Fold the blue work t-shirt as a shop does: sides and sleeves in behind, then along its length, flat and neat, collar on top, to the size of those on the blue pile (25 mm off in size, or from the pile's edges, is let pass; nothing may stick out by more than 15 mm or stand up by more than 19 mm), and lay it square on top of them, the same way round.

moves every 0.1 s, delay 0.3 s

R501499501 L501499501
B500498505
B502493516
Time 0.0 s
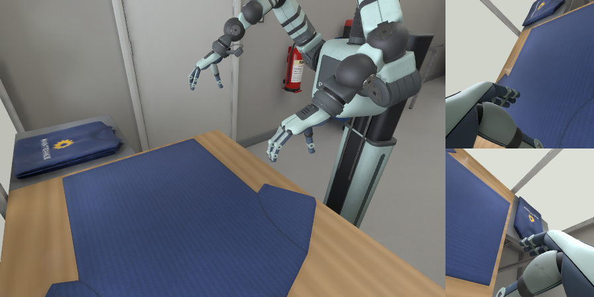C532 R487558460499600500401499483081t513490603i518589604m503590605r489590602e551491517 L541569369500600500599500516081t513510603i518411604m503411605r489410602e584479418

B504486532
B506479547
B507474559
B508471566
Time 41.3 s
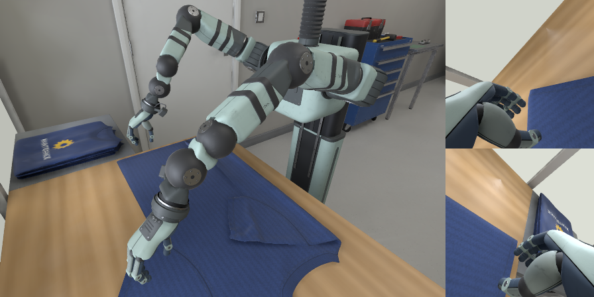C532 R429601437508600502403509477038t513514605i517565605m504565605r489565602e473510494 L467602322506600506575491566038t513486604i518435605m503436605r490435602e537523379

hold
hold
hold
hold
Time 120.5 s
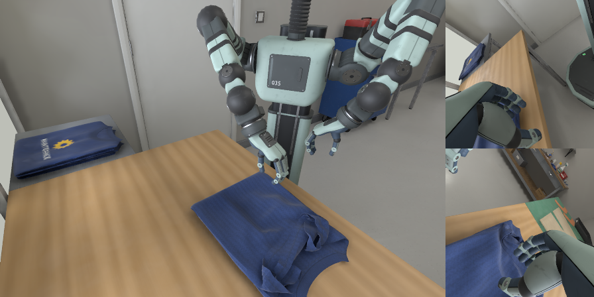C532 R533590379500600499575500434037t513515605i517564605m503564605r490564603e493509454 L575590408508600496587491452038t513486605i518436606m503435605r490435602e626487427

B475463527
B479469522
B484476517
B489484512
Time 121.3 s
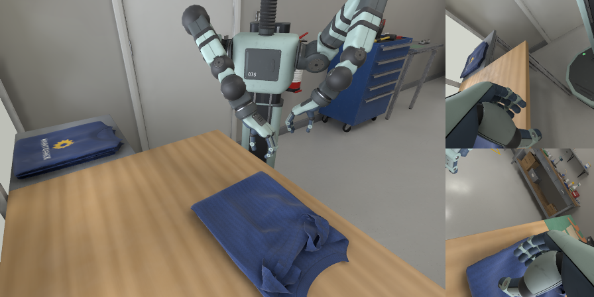C532 R531590406500600499585499447037t513515605i517564605m503564605r490564603e480510473 L568590441508600497594491466038t513486605i518436606m503435605r490435602e616487467

hold
R498498503500500500500
hold
hold
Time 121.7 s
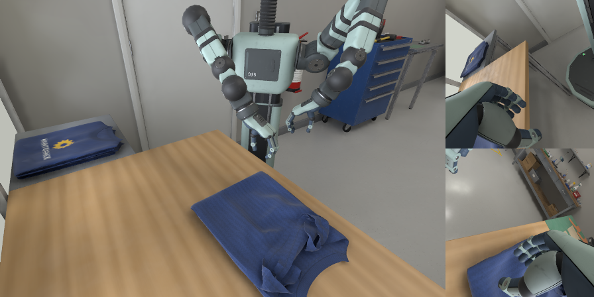C532 R532590405500600500585500447037t513515605i517564605m503564605r490564603e480510473 L569591441508600497594491466038t513486605i518436606m503435605r490435602e616487468

R500500501
hold
hold
R496499500t500497500i500503500m500503500r500503500 L497499500500496500500t500502500i500497500m500498501r500497500
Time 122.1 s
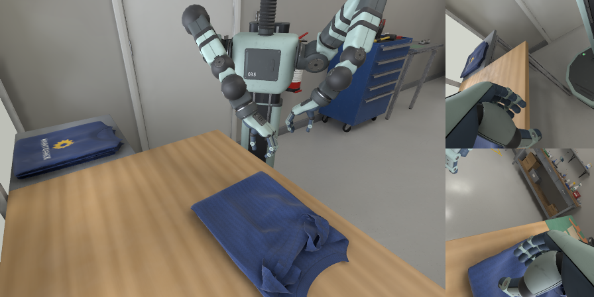C532 R531590406500600500585500447037t513515605i517564605m503564605r490564603e480509474 L569591441508600497594491466038t513486605i518436606m503435605r490435602e616487469

R493499499500501500500t500496500i500504500m500504500r500505500 L494499497500493500500t500504500i500496500m500496501r500496500
R492499498t500496500 L493499496499491501500i500496500m500496500
R491499497499502499500 L492500495499490501500
R490499496 L492500495500489501500
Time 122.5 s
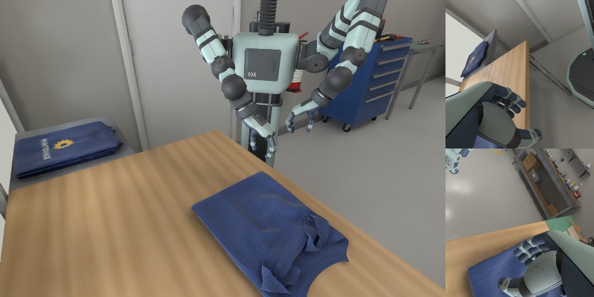C532 R531590405500600500585500447038t513514605i517565605m503565605r490565603e480509474 L568591441508600498595491469038t513486605i518436606m503435605r490435602e616487469

R489500497500502500500 L492499495500489500500
R489500496500502500500 L491499495499489500500
R488500496 L491499495499488501500
R488499495499502499500 L491500495500487501500
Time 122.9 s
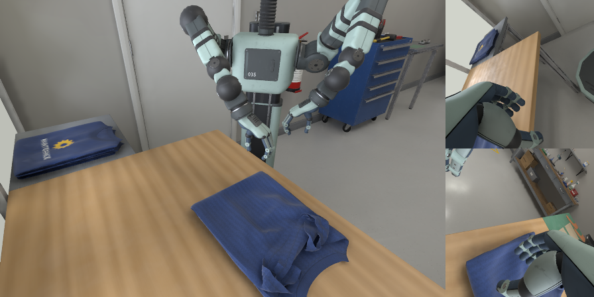C532 R527590404501600499584499445045t513510605i517568605m503568605r490569603e478510474 L565591438507600499598492483045t513489605i518432606m503431605r490431602e616488468

R487499495499503499500 L491500494500487501500
R487500495 L491500494499487501500
R487500495500502500500 L490500494499487501500
R486500495500503500500 L490500494499486501500
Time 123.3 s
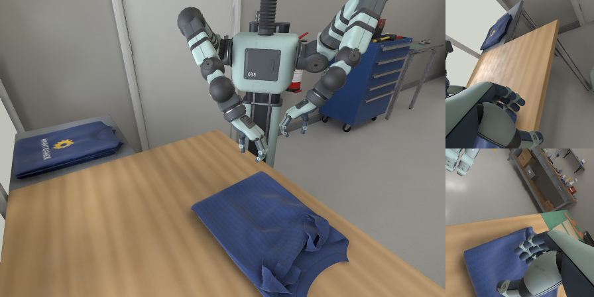C532 R523590401501600499582499443045t513510605i517568605m503568605r490569603e476511474 L561591435507600499600493501045t513490605i518432606m503431605r490431602e615488468

R486500494499503499500 L490500494499485501500
R486501494499502499500 L490500494499485501500
R485500494499502500500 L490500493500485501500
R486501494499503500500 L490500493500485501500
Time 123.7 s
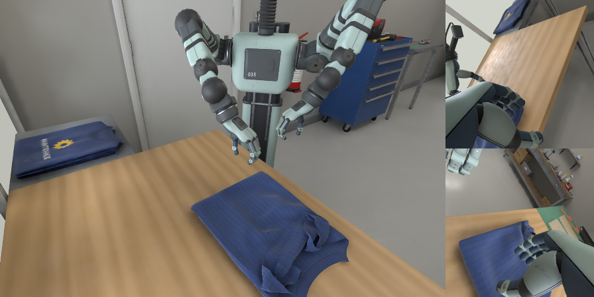C532 R517590398501600499580498440045t513510605i517568605m503568605r490569603e473512474 L557591432505600500598495521045t513490605i518432606m503431605r490431602e613488467

R487501494500503499500 L490500493499485501500
R486501494500503499500 L490500494499485501500
R486500494499503499500 L489500494499484501500
R486501494499503500500 L490500493499484501500
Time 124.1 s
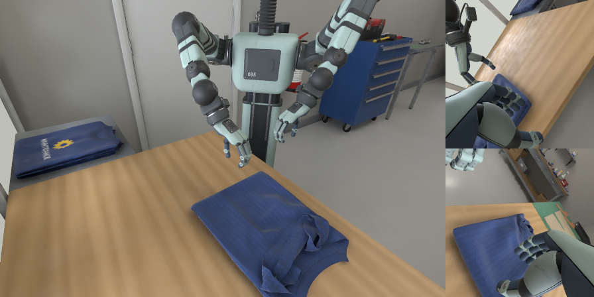C532 R511591395502600497577497437045t513510605i517568605m503568605r490569603e471514473 L553591429504600501590496543045t513490605i518432606m503431605r490431602e609487466

R486502494499503500500 L490500493499484501500
R487502494499503500500 L490500493500484501500
R488501494500503499500 L490500494500485501500
R488501494500503499500 L490501494499485501500
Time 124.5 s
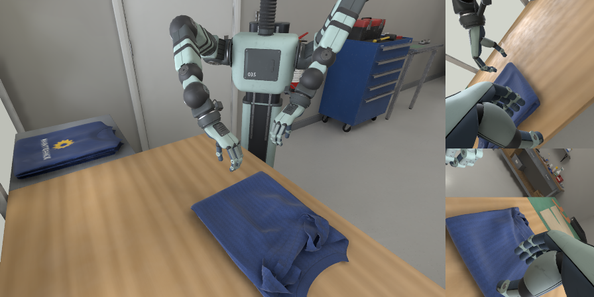C532 R505592392503600497574495433045t513510605i517568605m503568605r490569603e469517473 L548592426502600500578498563045t513490605i518432606m503431605r490431602e602486466

R488502494499503499500 L491501494499484501500
R488502495499503500500 L491501494499484501500
R489502495499503500500 L491501494499484501500
R490502495 L491502494498485501500
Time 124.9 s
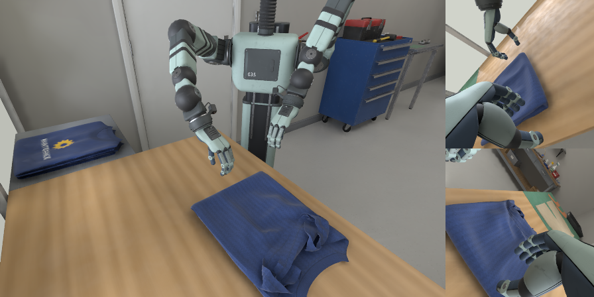C532 R499593389504600496571494430045t513510605i517568605m503568605r490569603e468520472 L544592422501600500561499580045t513490605i518432606m503431605r490431602e592486466

R490502495500502499500 L491503495497485500500
R490503495499503499500 L491504495497485500500
R491504495498502499500 L491505495497486500500
R492505496498502499500 L492507495496486500500
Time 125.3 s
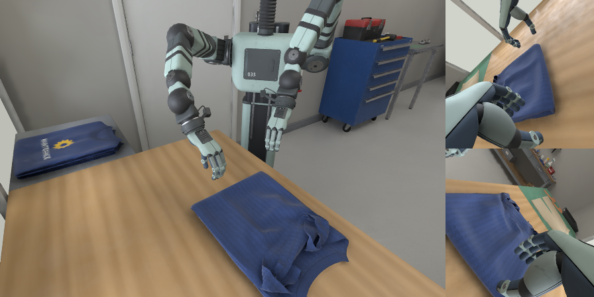C532 R494594386504600495569493427045t513510605i517568605m503568605r490569603e467523472 L540593419500600499540501592045t513490605i518432606m503431605r490431602e581487468

R492507496498502499500 L493508495496486501500e480515494
R493508496498501499500 L493508495497487501500e487517489
R494509496499501499500 L494509496498487500500e489518487
R495508497499502499500 L494509496497487500500e489520487
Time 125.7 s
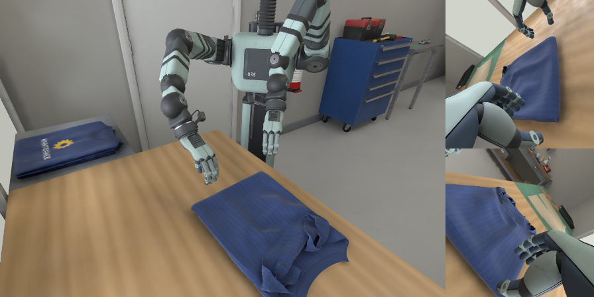C532 R490596383506600493566491425045t513510605i517568605m503568605r490569603e465527471 L536596416501600494519506598045t513490605i518432606m503431605r490431602e569490469

R495508498498502499500 L494509496497488500500e489521487
R495508498498501499500 L494509497497489500500e490521488
R495508498499501499500 L494508497497489501500e491521488
R496507498499501499500 L495508497498490501500e492522489
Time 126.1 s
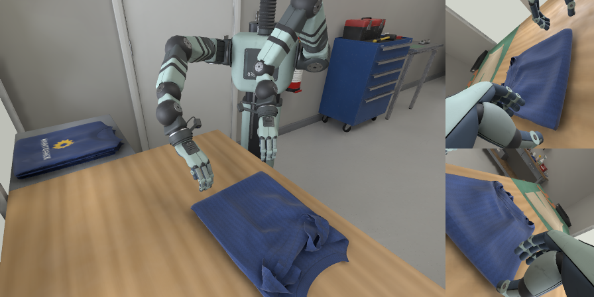C532 R487600381508599491564488424045t513510605i517568605m503568605r490569603e464531470 L533600414502599490500510599046t513490605i518432606m503431605r490431602e564498465

R498506498499501499500 L496508497498490500500e492522490
R498506499499501499500 L496507497498491500500e491521492
R499505500 L497506497498492500500e492518494
R499502500 L499504499499495500500
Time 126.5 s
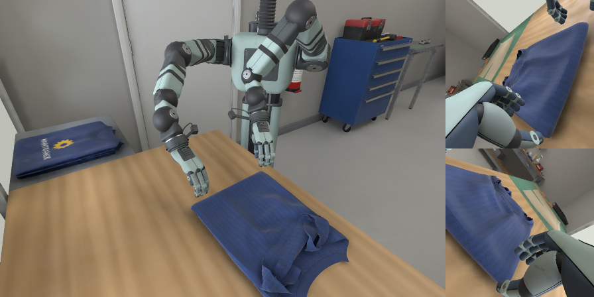C532 R484604379509599489562486423045t513510605i517568605m503568605r490569603e464536470 L530604412503599487483513598046t513490605i518432606m503431605r490431602e560506460

hold
L501499501
hold
hold
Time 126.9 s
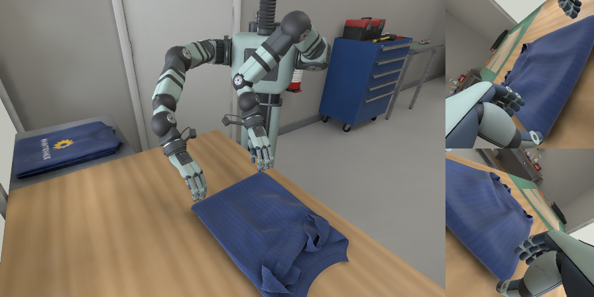C532 R483606378510599488562484423045t513510605i517568605m503568605r490569603e464539470 L528607411505599485472516595046t513490605i518432606m503431605r490431602e557513458

hold
hold
R502498502 L502499501
hold
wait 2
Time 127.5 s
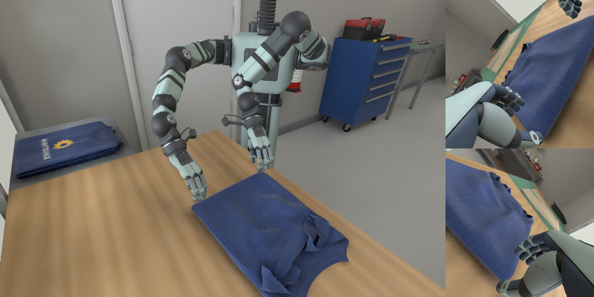C532 R483606378510599488562484423045t513510605i517568605m503568605r490569603e464539470 L528607411505599485472516595046t513490605i518432606m503431605r490431602e557513458

R502500500 L502501500
R503502499 L502503499e503507494
R505504497 L503505497e505510491
R506505495 L504507497e504511491
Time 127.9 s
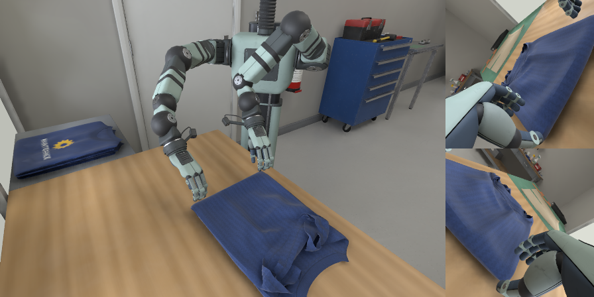C532 R483606378510599488562484423045t513510605i517568605m503568605r490569603e464539470 L528607411505599485472516595046t513490605i518432606m503431605r490431602e557513458

R506507494 L504508496e502511493
R506509494 L504510497
R505510497 L503511498
R504510499 L502512499
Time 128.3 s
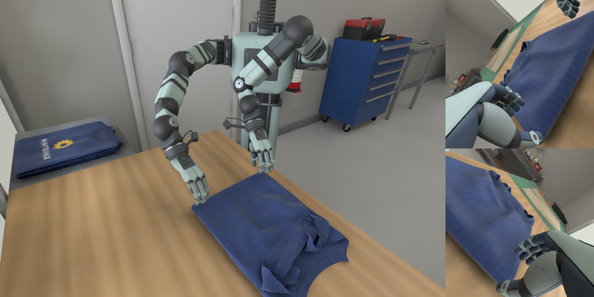C532 R485608376510599488562484423045t513510605i517568605m503568605r490569603e467543468 L529609409505599485472516595046t513490605i518432606m503431605r490431602e559516455

R503511500 L502512500
R502512501 L502512500
R502510503499500500500 L501510500
R502508505e515517501 L501509500
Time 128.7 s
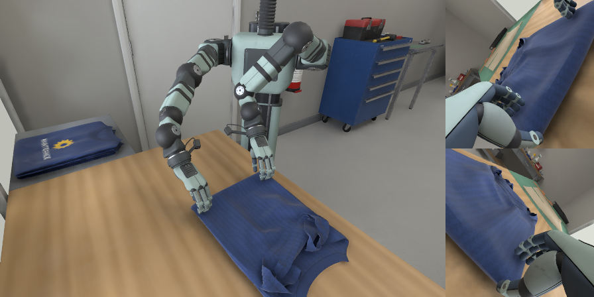C532 R486613373510599488562484423045t513510605i517568605m503568605r490569603e472552467 L530615408505599485472515595046t513490605i518432606m503431605r490431602e558519453

R501505505e508507500 L501506501
R502504505e496497500 L501504501
Re492494500
hold
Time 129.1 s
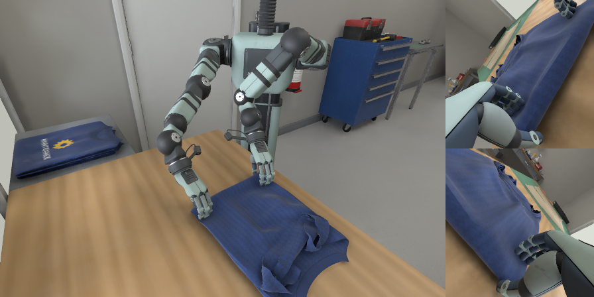C532 R486618373510599487562484423045t513510605i517568605m503568605r490569603e480563467 L530619407505599485472516595045t513490605i518432606m503431605r490431602e557523453

hold
Rt500503500i500498500m500498500r500498500 L501501500t500497499i500502499m500502500r500502500
Rt500506500i500495500m500495500r500495500 L501501499t500494500i500505500m500505500r500505500
Li500505500
Ri500495500m500495500r500495500 L501500500t500495500i500505500m500505500r500505500
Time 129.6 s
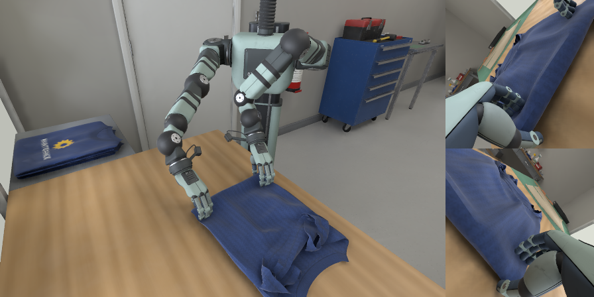C532 R486618373510599487561484423045t513511605i517568605m503568605r490569603e479561467 L530620408505599485472516595046t513490605i518432606m503431605r490431602e557524453

Rt500505500i500495500m500495500r500494500 Lt500496500i500505500m500505500r500505500
Ri500495500m500495500r500494499 Lt500496500i500505500m500505500r500505500
Rt500504500i500495500m500494500r500494499 Lt500496500i500505500m500505500r500505500
Rt500505500i500494500m500494500r500494500 Lt500496500i500506500m500505500r500505500
